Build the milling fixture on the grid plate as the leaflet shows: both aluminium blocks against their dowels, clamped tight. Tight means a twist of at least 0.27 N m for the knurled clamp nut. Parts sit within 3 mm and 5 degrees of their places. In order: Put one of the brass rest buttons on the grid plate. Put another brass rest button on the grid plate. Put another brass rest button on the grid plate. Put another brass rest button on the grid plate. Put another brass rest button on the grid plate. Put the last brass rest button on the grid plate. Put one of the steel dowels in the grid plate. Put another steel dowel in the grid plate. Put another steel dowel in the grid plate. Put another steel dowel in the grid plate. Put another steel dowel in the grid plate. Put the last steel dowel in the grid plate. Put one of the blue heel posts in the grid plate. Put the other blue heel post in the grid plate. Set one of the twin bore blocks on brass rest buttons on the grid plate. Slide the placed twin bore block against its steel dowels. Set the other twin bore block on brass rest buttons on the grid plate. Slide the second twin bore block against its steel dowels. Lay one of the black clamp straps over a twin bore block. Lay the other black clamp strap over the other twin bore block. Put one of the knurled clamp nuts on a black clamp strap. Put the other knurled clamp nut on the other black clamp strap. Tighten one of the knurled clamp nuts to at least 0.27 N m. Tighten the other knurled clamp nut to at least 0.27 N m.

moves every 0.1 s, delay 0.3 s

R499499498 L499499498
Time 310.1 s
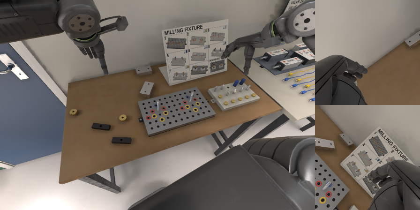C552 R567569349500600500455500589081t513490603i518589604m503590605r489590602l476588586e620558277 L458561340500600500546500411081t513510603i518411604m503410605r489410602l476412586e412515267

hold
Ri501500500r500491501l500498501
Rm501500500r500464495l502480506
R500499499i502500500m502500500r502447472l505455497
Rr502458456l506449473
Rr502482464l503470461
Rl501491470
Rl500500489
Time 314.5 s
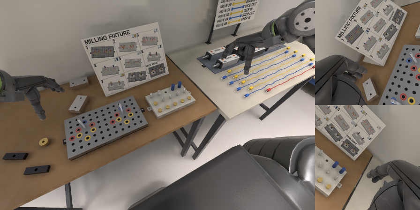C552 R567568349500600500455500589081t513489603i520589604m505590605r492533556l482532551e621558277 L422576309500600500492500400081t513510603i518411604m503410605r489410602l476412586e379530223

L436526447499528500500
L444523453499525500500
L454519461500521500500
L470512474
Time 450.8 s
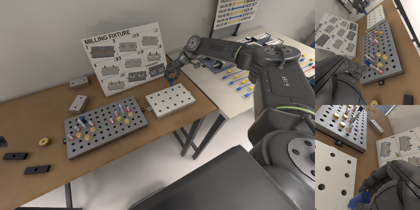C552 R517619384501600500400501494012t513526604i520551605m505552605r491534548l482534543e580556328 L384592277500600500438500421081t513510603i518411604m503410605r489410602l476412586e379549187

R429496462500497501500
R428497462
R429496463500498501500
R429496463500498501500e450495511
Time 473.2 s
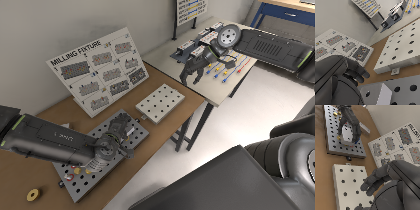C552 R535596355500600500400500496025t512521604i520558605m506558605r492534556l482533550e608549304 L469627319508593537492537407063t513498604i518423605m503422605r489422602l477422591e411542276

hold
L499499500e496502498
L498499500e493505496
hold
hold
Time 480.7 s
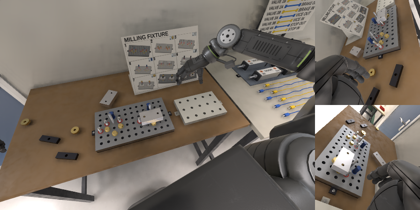C552 R534596355500600500400500497080t512493604i518585605m504586605r489586602l477584588e608549305 L383595277500600500438500421063t512498605i518423605m503422605r489422602l477422591e379548187

R421524511501507500500e449495545
R418525511501507501500e442496544
R418525511501508501500t500502500i500497500m500499500e434497542
R418525511501508501500t499500499i500500501m500500501
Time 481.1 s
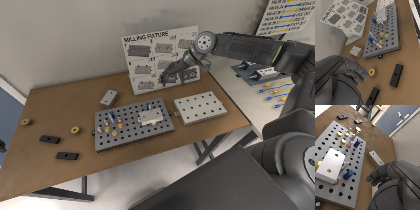C552 R519601358501600499400501501072t513497605i518581605m504582605r490583602l477583589e599548315 L383595277500600500438500421063t512498605i518423605m503422605r489422602l477422591e379548187

R418525511501508501500i500501500m500501500
R417525511501507501500
R417525511501507501500t500499500
R418525512502507501500e416513512
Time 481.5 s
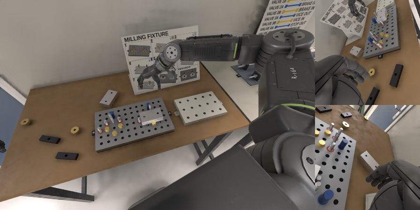C552 R489610362501600499401501511071t513498605i518581606m504581606r490583602l477583589e580547329 L383595277500600500438500421063t512498605i518423605m503422605r489422602l477422591e380548187

R418525512502508501500
R419525512502508501500m500499500
R422526511502508501500
R435529509502507501500
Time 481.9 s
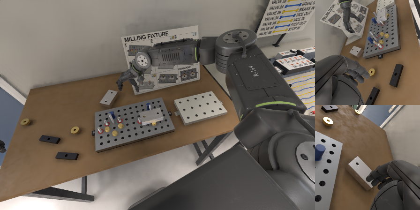C552 R463618366501600499402501518073t512497604i518582605m504582605r490583602l477583589e555551336 L383595277500600500438500421063t512498605i518423605m503422605r489422602l477422591e380548187

R455533505
R476528502501503501500
R491518501
hold
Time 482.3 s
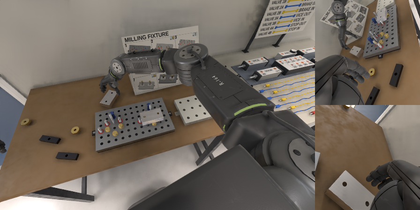C552 R439627370501600499403501526072t512497604i518582605m504581605r490583602l477583589e527559333 L383595276500600500438500421063t512498605i518423605m503422605r489422602l477422591e380548187

R501502500
hold
hold
R501508499501501501500
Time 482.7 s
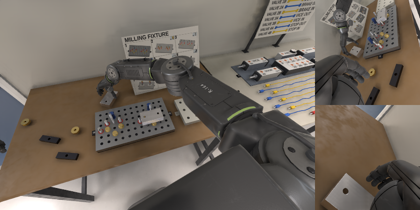C552 R435633370500600499404500527072t512497604i518582605m504581605r490583602l477583589e518566329 L383595277500600500438500421063t512498605i518423605m503422605r489422602l477422591e380548187

R501516499
R501519499
R501515499t500503500i500496500m500497500r500497500l500499500
R501509499t500505501i500497501m500498501r500496500l500497502
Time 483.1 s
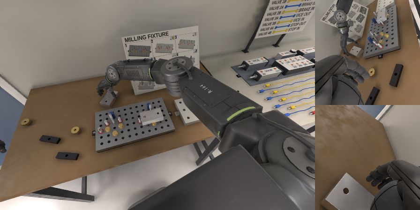C552 R435635371500600500404500528072t512497604i518582605m504581605r490583602l477583589e518566329 L383595277500600500438500421063t512498605i518423605m503422605r489422602l477422591e380548187

R502504499t500515501i500492501m500496500r500493500l500494502
Rt500504500i500495500m500495500r500496500l500489503
R502500499t500505499i500491499m500491499r500495500
Rt500502500i500501500m500499500l500499501
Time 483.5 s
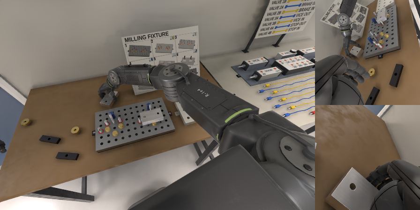C552 R435640371499600500404499528066t513501605i518579606m504579606r490579602l477580590e516570327 L383595277500600500438500421063t512498605i518423605m503422605r489422602l477422591e380548187

Rt501518498i500493500m500496500r500495500l500499500
Rt502532494i500486499m500493499l501499500
R502498499t502534492i500483498m500491499r500495500l500499500
R501494499t502535490i500479497m500487498r500494500l500498500
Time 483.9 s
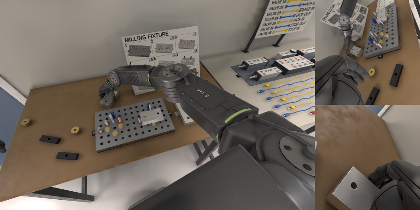C552 R435640371499600500404499528055t513506605i518573606m504574605r490573602l476573592e516571327 L383595277500600500438500421063t512498605i518423605m503422605r489422602l477422591e380548187

R502488499
R502476498e506481508
R503463495500502500500t501534491l500498500
R505448486500510500500t500530493i499483498m500490499
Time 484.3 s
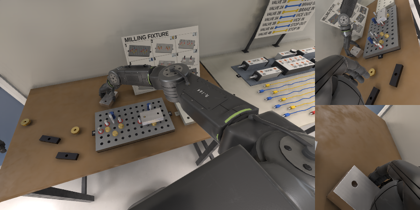C552 R435640370500600500404499528050t514510605i518572606m503572605r489572602l477572592e516571327 L383595276500600500438500421063t512498605i518423605m503422605r489422602l477422591e380548187

R510443473500519500500t499525495i499486499m500492499r500496500
R516449457500526500500t498520497i500489499m500493499r501497500e522426510
R521461444499529500500t498515498i501491499m501494499e520437504
R524471435499531500500t497514498m501495499r501498500l501499500
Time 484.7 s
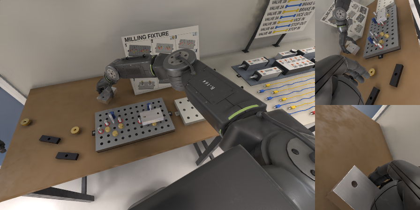C552 R435631369500600501405499531050t514509605i517572606m503572605r489571602l476571592e520562330 L384595276500600500438500421063t512498605i518423605m503422605r489422602l477422591e380548187

R525474430499532501500t498516498
R525476427500533501500t499526495i499488499m500493499r500497499l500498500
R525476426500534501500t501537491i499482498m500490499r500496499e490479493
R525484426500534500500t502537490m500490498r500495499l500497501e477480489
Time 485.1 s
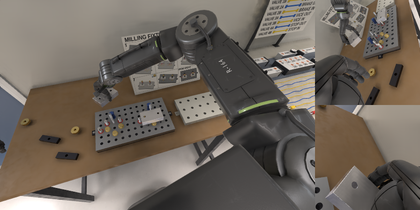C552 R440617354500600501418500558051t513507605i518571605m504571605r490571602l477571592e527540333 L383595276500600500438500421063t512498605i518423605m503422605r489422602l477422591e380548187

R524496428500534500500t502538489i500480497m500488498r500495500e464484485
R520519441500529499500t501536490e454491481
R514540461500521499500t500533492i500482498m500489498l501499500e454507483
R508548480500512499500t499528494i500485498m500491498r500496500l501500500e463520488
